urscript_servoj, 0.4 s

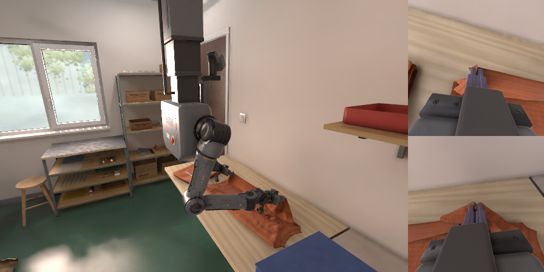R joints -22 -7 10 110 -17 -22 -4, 486 -237 911, 91 10 -40, 11 -99 0, 7. L joints 63 34 -145 107 73 -70 71, 441 215 877, 83 10 -55, 11 -99 0, 4. Torso joints 524. Base. Camera -357 -954 1587, 42 87 -27, 90 -44 -2
servoj([-0.3815, -0.1281, 0.1786, 1.9199, -0.2996, -0.3815, -0.0671]) # right
rq_move(237) # right
servoj([1.1052, 0.5937, -2.5394, 1.8640, 1.2718, -1.2264, 1.2372]) # left
rq_move(244) # left
set_torso([0.524])
set_base([0.000, 0.000, 0.0000])

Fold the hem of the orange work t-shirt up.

servoj([-0.3303, -0.1272, 0.1768, 1.8435, -0.2956, -0.2609, -0.0861]) # right
rq_move(239) # right
servoj([1.0608, 0.6018, -2.4837, 1.8091, 1.3299, -1.1768, 1.1586]) # left
rq_move(246) # left
set_torso([0.523])
